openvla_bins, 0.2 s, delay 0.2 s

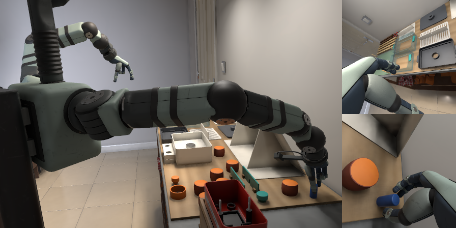R 433 217 776, 17 98 14, 57 -21 79, 32, tips 13 17 104, 20 62 105, 5 62 105, -8 34 56. L -227 -169 1244, 6 97 23, -68 21 -70, 81, tips 13 11 103, 20 -89 104, 6 -89 105, -8 -33 56. Base. Camera 462, -6 -97 -23

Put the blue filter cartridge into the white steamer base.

128 128 128 128 128 128 100 128 128 128 128 128 128 128 128 128 128 128 128 128 128 128 128 128 128 255 128 128 128 128 128 128 128 128 128 128 128 128 128 128 128
